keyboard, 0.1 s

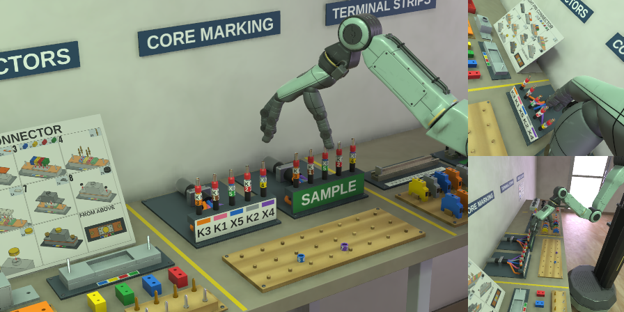R 117 573 1544, 0 100 0, -91 0 41, 115, tips 20 -13 147, 27 123 150, 5 125 150, -16 126 145. Base. Camera 804, -1 37 93, 100 3 0

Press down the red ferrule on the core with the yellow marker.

esc
